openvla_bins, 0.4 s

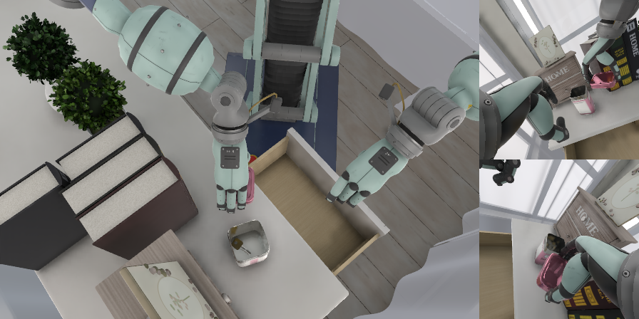R -3 50 818, 2 34 94, -4 94 -34, 76, tips 15 2 124, 21 93 125, 4 93 125, -13 92 122. L 187 58 754, -29 49 82, 67 -51 54, 19, tips 17 -23 106, 17 -71 108, 6 -44 74, -10 -40 66. Camera 1113, -2 -35 -94

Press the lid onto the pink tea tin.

142 183 105 127 111 79 162 128 130 127 127 127 127 128 128 128 128 128 128 128 128 128 128 128 128 50 128 128 128 128 128 128 128 128 128 128 128 128
